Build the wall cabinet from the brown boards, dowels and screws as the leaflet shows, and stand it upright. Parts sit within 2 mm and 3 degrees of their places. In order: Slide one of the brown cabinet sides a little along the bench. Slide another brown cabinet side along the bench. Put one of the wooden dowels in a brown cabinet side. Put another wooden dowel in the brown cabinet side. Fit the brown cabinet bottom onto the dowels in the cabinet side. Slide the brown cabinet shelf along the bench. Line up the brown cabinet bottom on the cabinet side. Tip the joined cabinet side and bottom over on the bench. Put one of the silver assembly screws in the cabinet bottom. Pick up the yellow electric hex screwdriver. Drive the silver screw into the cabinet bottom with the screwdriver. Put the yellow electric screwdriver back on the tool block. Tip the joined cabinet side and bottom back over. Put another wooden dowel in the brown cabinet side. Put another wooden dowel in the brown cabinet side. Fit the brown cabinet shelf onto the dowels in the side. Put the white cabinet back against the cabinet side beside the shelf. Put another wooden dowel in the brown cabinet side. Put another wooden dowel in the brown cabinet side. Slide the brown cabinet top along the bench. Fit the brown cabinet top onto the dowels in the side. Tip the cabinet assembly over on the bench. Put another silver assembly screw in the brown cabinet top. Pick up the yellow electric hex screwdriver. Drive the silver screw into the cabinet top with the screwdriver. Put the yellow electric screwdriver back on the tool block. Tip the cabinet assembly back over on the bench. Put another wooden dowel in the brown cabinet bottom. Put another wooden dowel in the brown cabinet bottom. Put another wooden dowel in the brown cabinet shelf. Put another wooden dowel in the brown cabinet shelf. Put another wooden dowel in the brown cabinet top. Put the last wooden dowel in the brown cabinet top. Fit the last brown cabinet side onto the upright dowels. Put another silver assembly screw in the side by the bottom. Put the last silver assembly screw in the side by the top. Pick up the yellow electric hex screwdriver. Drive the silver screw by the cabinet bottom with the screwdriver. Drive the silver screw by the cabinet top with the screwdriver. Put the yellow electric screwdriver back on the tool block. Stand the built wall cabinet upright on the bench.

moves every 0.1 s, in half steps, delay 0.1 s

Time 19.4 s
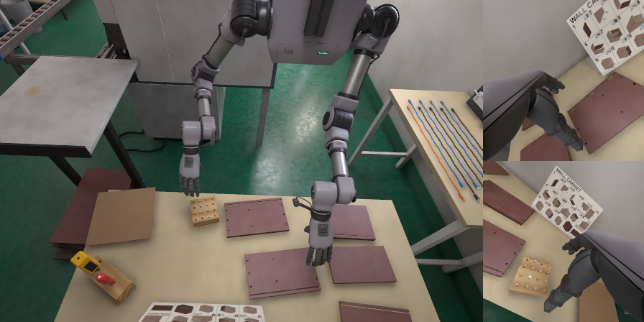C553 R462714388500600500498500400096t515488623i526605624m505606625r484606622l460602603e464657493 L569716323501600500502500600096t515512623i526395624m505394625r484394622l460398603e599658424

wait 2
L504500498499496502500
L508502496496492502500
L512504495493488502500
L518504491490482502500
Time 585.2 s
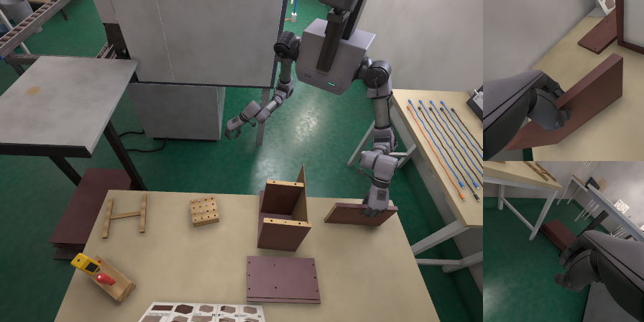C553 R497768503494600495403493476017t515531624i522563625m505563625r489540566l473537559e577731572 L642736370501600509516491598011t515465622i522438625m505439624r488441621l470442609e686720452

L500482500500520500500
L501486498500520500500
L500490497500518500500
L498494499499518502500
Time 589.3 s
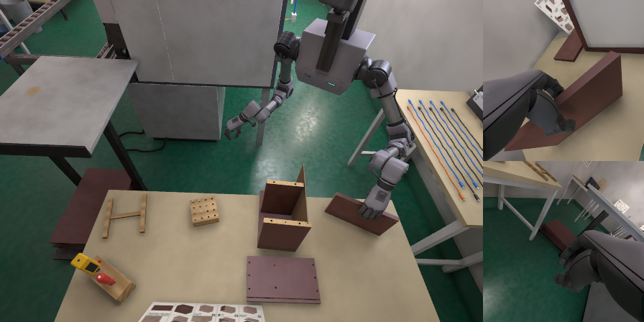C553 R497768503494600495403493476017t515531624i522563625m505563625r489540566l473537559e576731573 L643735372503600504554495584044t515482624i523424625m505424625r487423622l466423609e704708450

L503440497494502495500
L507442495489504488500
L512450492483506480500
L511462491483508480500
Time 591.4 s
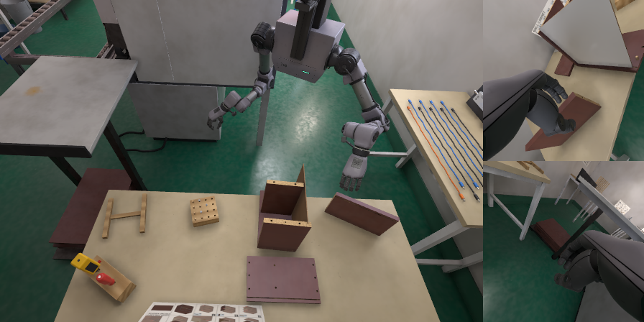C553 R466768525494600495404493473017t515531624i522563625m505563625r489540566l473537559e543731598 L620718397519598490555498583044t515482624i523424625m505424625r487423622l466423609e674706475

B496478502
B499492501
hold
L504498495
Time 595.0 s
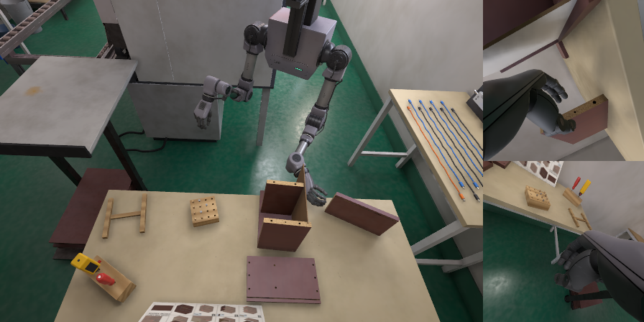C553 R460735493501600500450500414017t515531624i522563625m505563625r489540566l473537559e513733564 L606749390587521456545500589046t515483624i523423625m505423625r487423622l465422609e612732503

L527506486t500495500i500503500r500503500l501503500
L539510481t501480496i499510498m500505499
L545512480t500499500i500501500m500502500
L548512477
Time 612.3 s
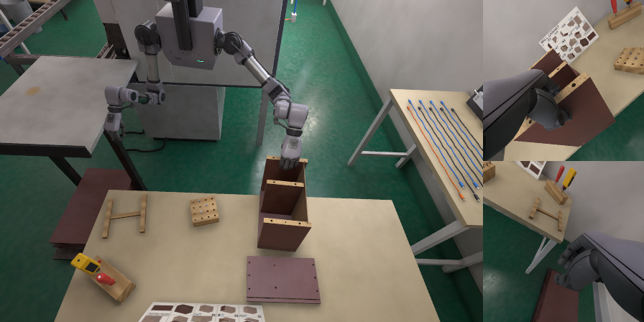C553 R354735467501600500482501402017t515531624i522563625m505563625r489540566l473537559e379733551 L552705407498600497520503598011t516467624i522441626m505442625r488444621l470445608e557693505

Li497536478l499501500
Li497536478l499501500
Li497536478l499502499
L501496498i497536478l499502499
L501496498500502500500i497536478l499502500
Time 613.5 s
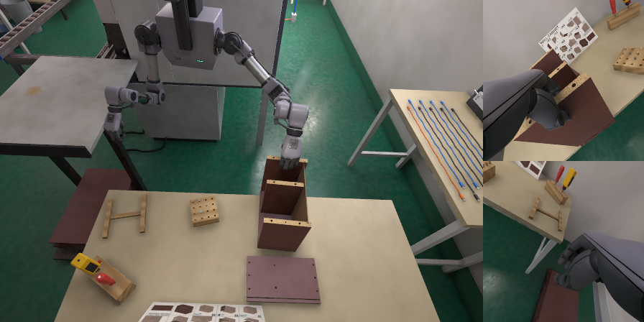C553 R354735467501600500482501402017t515531624i522563625m505563625r489540566l473537559e379733551 L553705407498600497521503598011t516467624i521441626m505442625r488444621l470445609e557692505

L500498497i497536478l499502499
L500500497498498499500i497536478l499502500
Li497536478r500509496l499501500
L500500500i497536478l499501500
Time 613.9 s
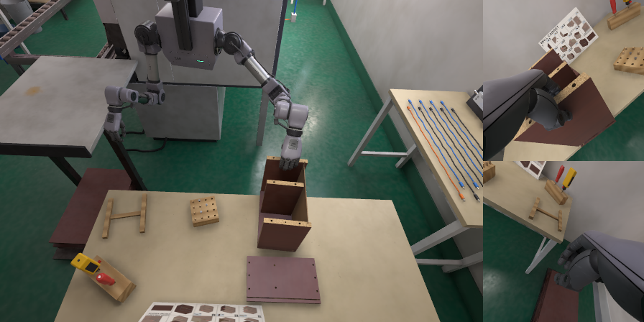C553 R354735467501600500482501402017t515531624i522563625m505563625r489540566l473537559e379733551 L552706406499600496520504598011t516467624i521441626m505442625r488444621l470445609e556693505

L501500498i497536478l499502499
L501502498i497536478l499502499
L500502500i497536478l499502500
L500504500i497536478l499501500
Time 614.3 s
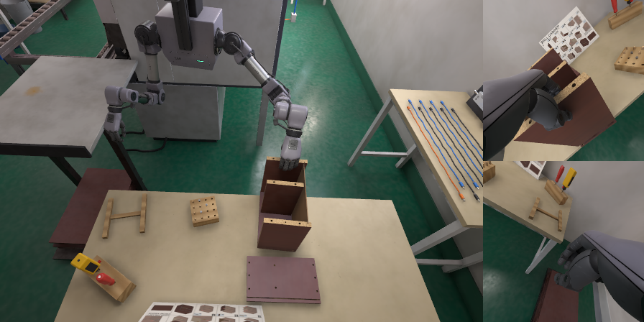C553 R354735467501600500482501402017t515531624i522563625m505563625r489540566l473537559e379733551 L552707406499600496520504598011t516468624i521441626m505442625r488444621l470445608e556693505

Li497536478l499501500
Li497536478l499502499
Li497536478l499502499
Li497536478l499502500
Li496536478l498501500
Li496536478l499501500
Li496536478l499502499
L499504502i496536478l499502499
L500508503i496536478l499502500
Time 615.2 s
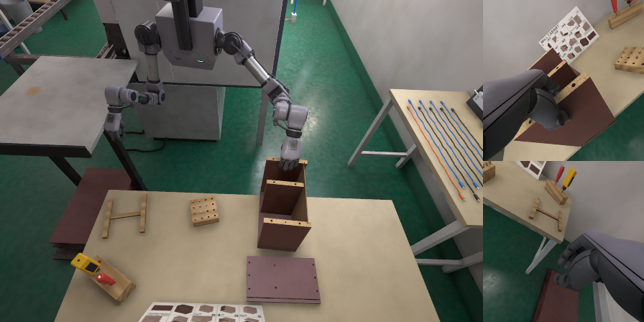C553 R354735467501600500482500402017t515531624i522563625m505563625r489540566l473537559e379733552 L552707406499600496520504598011t516468624i521441626m505442625r488444621l470445608e556693506

L500512503i496536478l498501500
L499516502i496536478l498501500
L499520502i496536478l499502499
L499524504i496536478l499502500
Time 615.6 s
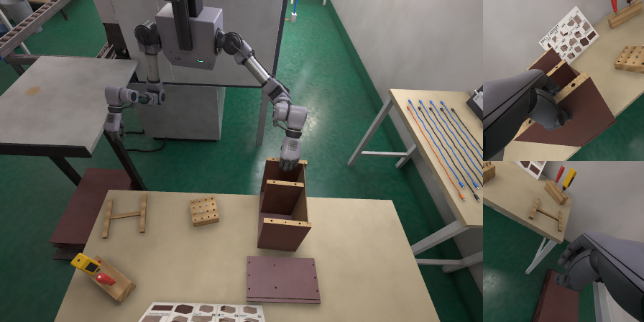C553 R354735466501600500482500402017t515531624i522563625m505563625r489540566l473537559e379733552 L552708406499600496520504598011t516468624i521441625m505442625r488444621l470445608e556694506

Lt508448466i496536478l498501500
Lt509446462i497533482m500515492r501507497
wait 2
L499514504
L500508503
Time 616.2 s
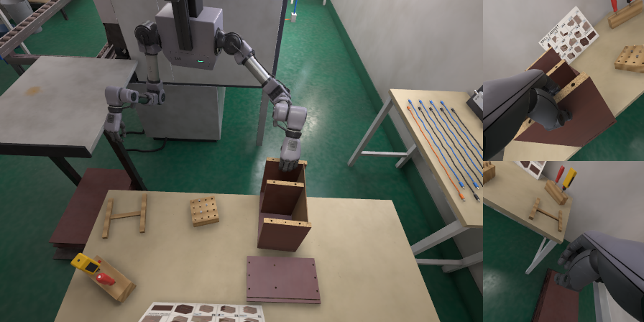C553 R355735466501600500482500402017t515531624i522563625m505563625r489540566l473537559e379733552 L552708407499600496520504598011t515467624i522441626m505442625r488444621l470444609e557694507

L500502500
L501500498t506454473i498526487m500512494r500506498l500501500
Lt502483495i499509497m500504498r500502499
Lt500501500i500499500m500500499r500499500l500499500
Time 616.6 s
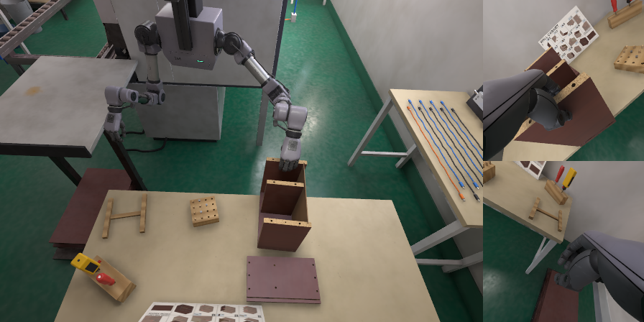C553 R354735467501600500482500402017t515531624i522563625m505563625r489540566l473537559e379733551 L552708407499600496520504598012t516468624i522440626m505442625r488443622l470444609e556694506

Lm500499500
L500500500t500500499r500499500l500498500
Li500499500m500499500r500499500
Lt500501500i500497500m500497500r500497500l499497500
Lt499505500i501494499m500493500r499493500l498492500
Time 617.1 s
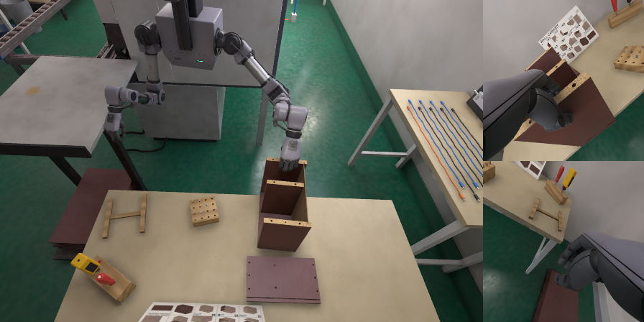C553 R354735467501600500482500402017t515531624i522563625m505563625r489540566l473537559e379733551 L552708407499600496520504598017t516471624i522438626m505440625r488441622l470442609e556694506

Lt499508500i501492499m500491500r499490500l498491501
Lt499507500i501492500m500491500r499490500l498489501
Li500495500m500495500
Lt500501500
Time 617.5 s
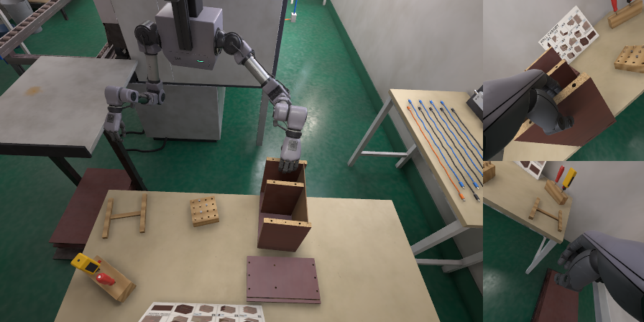C553 R354735467501600500482500402017t515531624i522563625m505563625r489540566l473537559e379733551 L552708406499600496520504598034t515478624i523429625m505430625r487430622l467431610e556694506

Ll500498500
Lt500499500
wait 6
L500482500
L500462500
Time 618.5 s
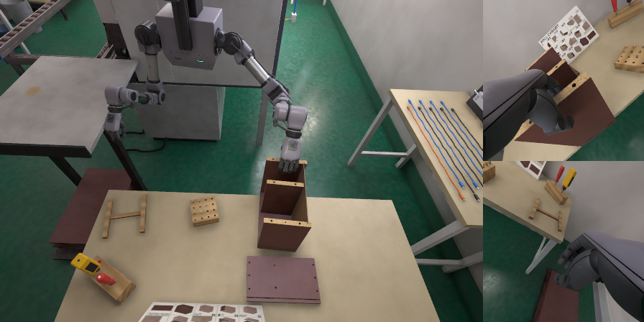C553 R354735467501600500482500402017t515531624i522563625m505563625r489540566l473537559e379733551 L552708407499600496520504598034t515478624i523428625m505429625r487429622l467428610e556693505

L501444498
L496436502
L474442515
L450452529502500501500
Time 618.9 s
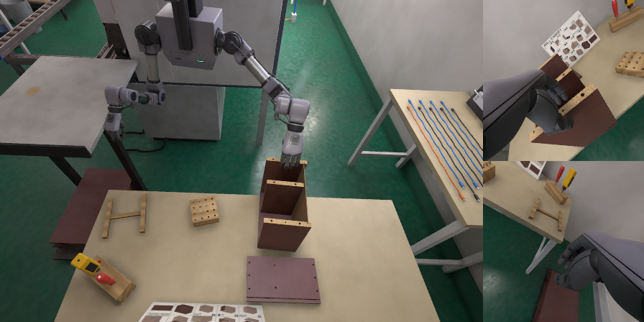C553 R354735467501600500482500402017t515531624i522563625m505563625r489540566l473537559e379733551 L552696407499600496520504598034t515478624i523428625m505429625r487429622l467428610e557689502

L430470540
L416480547503498500500
L411490550
L408502551
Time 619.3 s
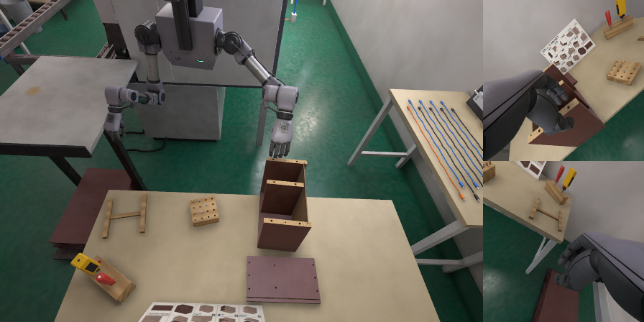C553 R354735467501600500482501402017t515531624i522563625m505563625r489540566l473537559e379733551 L536689416499600497519503598034t515478624i523428625m505429625r487429622l467428610e555693504

L412520549504500501500
L416540547
L424558541
L435572537502498501500
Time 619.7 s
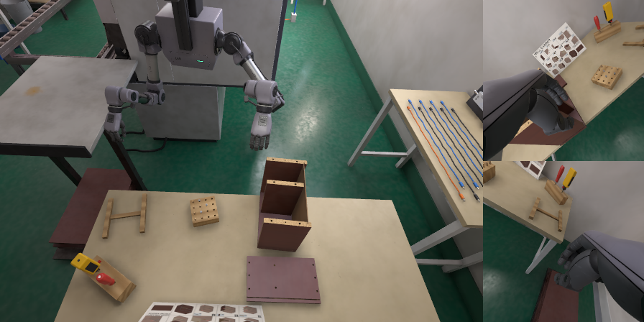C553 R354735467501600500482501402017t515531624i522563625m505563625r489540566l473537559e380733551 L518695426499600498519502598034t515478624i523428625m505429625r487429622l467428610e544706505

L440582534
L446584530503500500500
L447584529
L446584530
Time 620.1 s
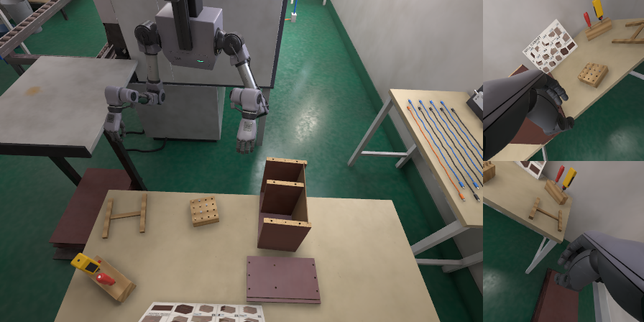C553 R354735467501600500482501402017t515531624i522563625m505563625r489540566l473537559e380733551 L506712434499600499518501598034t515478624i523428625m505429625r487429622l467428610e524723514

L446584530501498498500
L449582530
L455568525503500500500
L468552520
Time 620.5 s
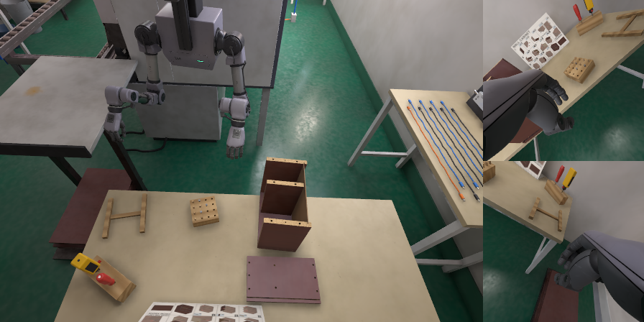C553 R354735467501600500482501402017t515531624i522563625m505563625r489540566l473537559e380733551 L494730440499600500517500599034t515478624i523428625m505429625r487429622l467428610e502732527

L484528510
hold
hold
hold
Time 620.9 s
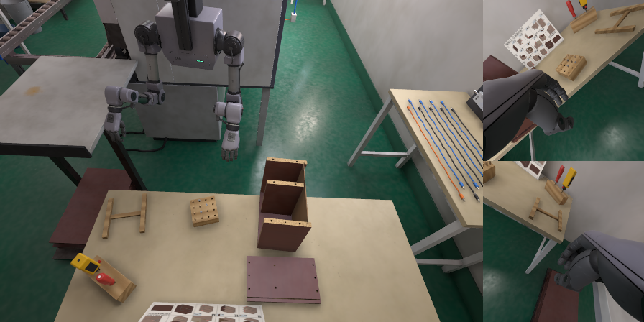C553 R354735467501600500482501402017t515531624i522563625m505563625r489540566l473537559e379733551 L491735442499600501517499598034t515478624i523428625m505429625r487429622l467428610e497733531

B500501500
B499505501
B497512502
B495521504
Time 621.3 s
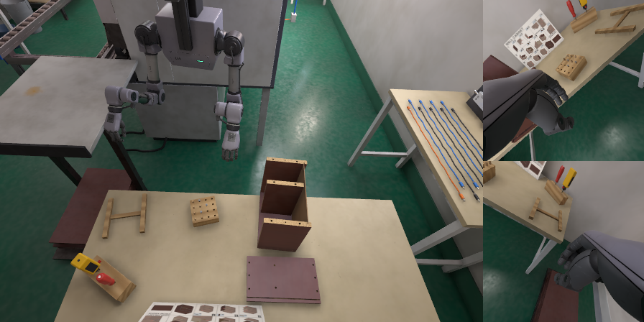C553 R355735466501600500482500402017t515531624i522563625m505563625r489540566l473537559e382733551 L492735442499600501517499598034t515478624i523428625m505429625r487429622l467428610e500733531

B493530506
B492538508
B490545509
B489551510
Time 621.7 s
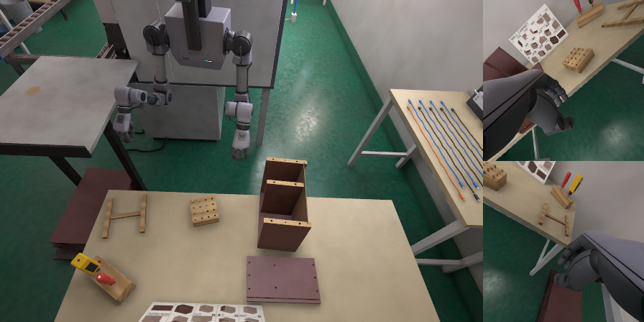C553 R372735465501600500484501401017t515531624i522563625m505563625r489540566l473537559e398733551 L509735444499600501515499599034t515478624i523428625m505429625r487429622l467428610e516733533

B487557512
L503500500 B486562513
B485565513
B485568513
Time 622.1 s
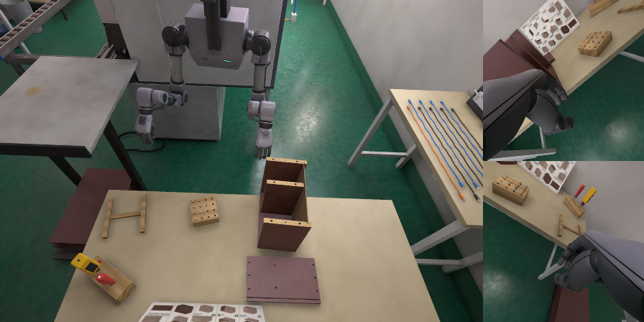C553 R401735464501600500487501401017t515531624i522563625m505563625r489540566l473537559e425733550 L539735448499600501512499599034t515478624i523428625m505429625r487429622l467428610e544733537

B484570514
B484569514
B484568514
B485565514
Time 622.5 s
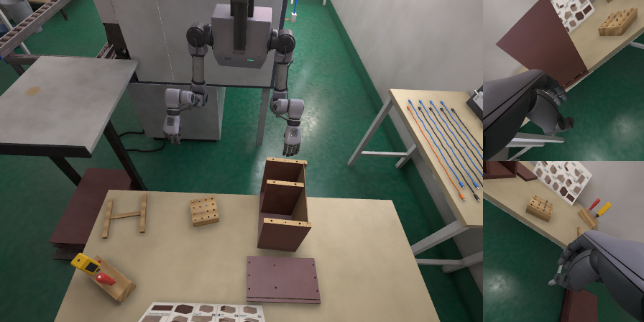C553 R436735464501600500491501400017t515531624i522563625m505563625r489540566l473537559e456733551 L575735453499600501508499600034t515478624i523428625m505429625r487429622l467428610e576733543

B486563513
B487557512
B488551510
B490546509
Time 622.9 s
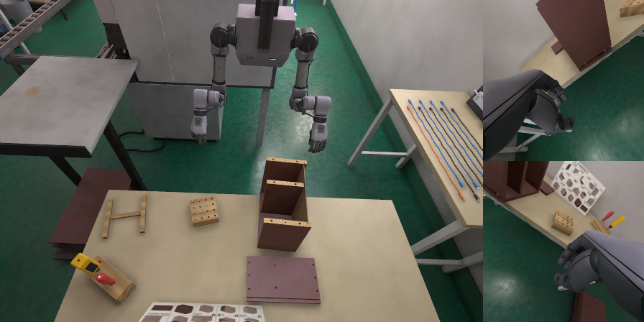C553 R467735465501600500495501400017t515531624i522563625m505563625r489540566l473537559e483733553 L606735460499600501504499600034t515478624i523428625m505429625r487429622l467428610e603733549

B492539508
B493531507
B495522505
B497514503
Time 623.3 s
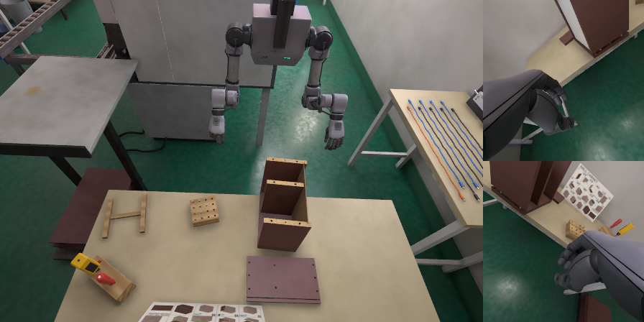C553 R486735467501600500497501400017t515531624i522563625m505563625r489540566l473537559e498733555 L625735464499600501502499600034t515478624i523428625m505429625r487429622l467428610e617733553

B499506501
hold
hold
hold
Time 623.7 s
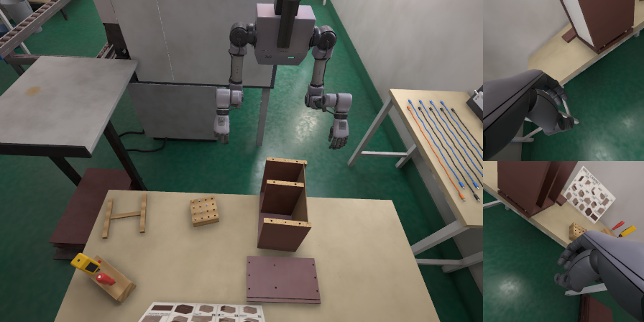C553 R488735467501600500498500400017t515531624i522563625m505563625r489540566l473537559e499733555 L627735465499600501501499600034t515478624i523428625m505429625r487429622l467428610e619733553

hold
hold
hold
hold
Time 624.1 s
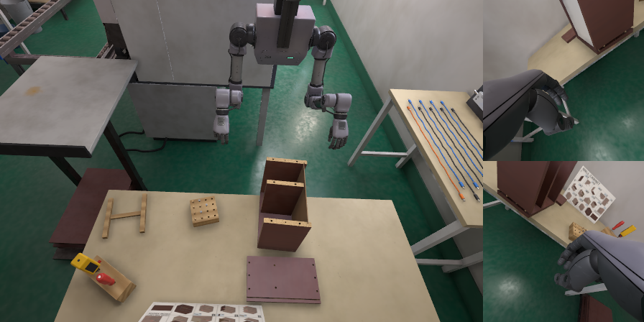C553 R488735467501600500498500400017t515531624i522563625m505563625r489540566l473537559e499733555 L627735465499600501501499600034t515478624i523428625m505429625r487429622l467428610e619733553

R508480481500494500500 L491482479500506500500t500498500i500503500m500503500r500503500l501503500
R518460460501490498500 L482462459502512501500t500496500i499506500m500504500r500505500l501504500
R526440438501486498500 L475444437503516503500i500504500m500504500l501504500
R531430429503482497500 L468436429503520503500t500497500i500504500m500504500r500505500l501506500
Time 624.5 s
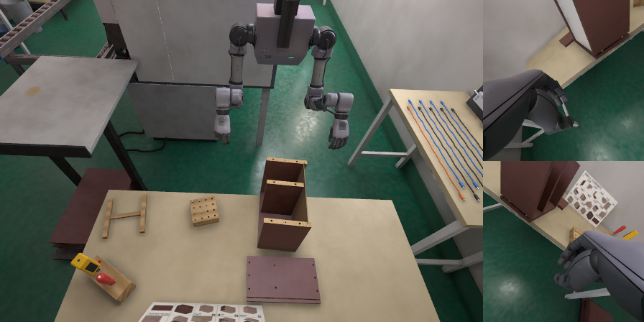C553 R491727460502600501504501400017t515531624i522563625m505563625r489540566l473537559e501730543 L623728458498600502509498600027t515474624i522433625m505432625r487433622l467432610e617730541

R534428429503480497500 L465434426503522503500t500497500i500504500m500504500r500504500
R534430432500480497500 L464436428502522501500t500497500i500504500m500504500
R539432431500478497500 L461436431500522503500t500497500
R542434431500476497500 L457438430500524503500t500499500i500499500m500499500
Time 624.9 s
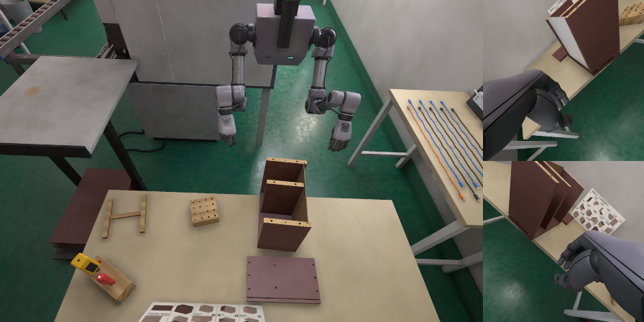C553 R498712445503600503520502402017t515531624i522563625m505563625r489540566l473537559e505719522 L615714442497600504525497597019t515471624i522437625m505437625r488437622l468436610e612719520

R546436429500476497500 L454440430500526503500t501487497i499507498m500503499
R548440430500476497500 L453442432500526503500t500500501i500501500m500501500
R554446433498472499500 L449446434499528502500t500498500i500501500
R559450432497470497500 L442450433497530503500t502484494i499508498m500504499
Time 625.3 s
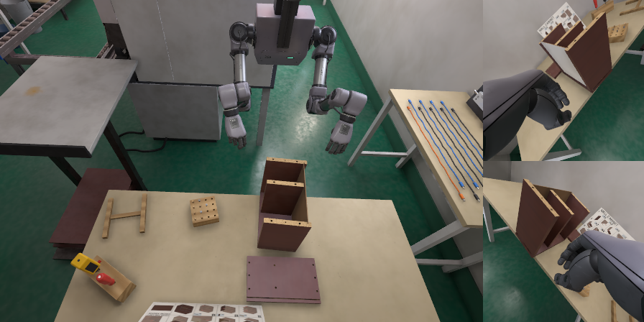C553 R509699429504600504538502408017t515531624i522563625m505563625r489540566l473537559e510704507 L605701427497600506544496590014t515467624i522439625m505438625r488437622l468436610e607704505

R565458432497468497500 L437456435497532503500t500501501i500498501m500500501
R570466436494466498500 L435462438495532503500m500499501
R574476442493464499500 L430470444495534503500t499511503
R578484448493464499500 L427476450495536503500
